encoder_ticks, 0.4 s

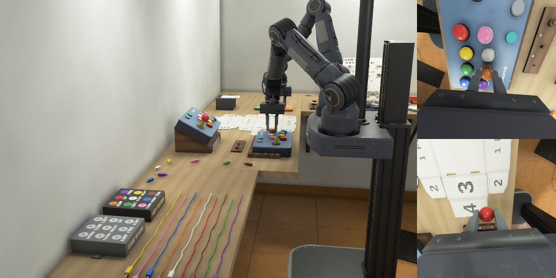R joints 31 16 4 127 -37 33 -86, 309 -350 122, 0 0 -100, -100 0 0, 33. L joints -42 65 11 93 -34 44 -13, 336 -155 76, 0 0 -100, 100 -1 0, 26. Torso joints 568. Base. Camera 220 1979 640, 18 -94 -28, -98 -19 -2
2404,2229,2098,3496,1626,2424,1066,33,1567,2784,2170,3106,1657,2545,1899,26,568,0,0,2048

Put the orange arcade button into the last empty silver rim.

2403,2228,2098,3496,1626,2424,1066,0,1566,2805,2160,3104,1649,2526,1905,0,568,0,0,2048
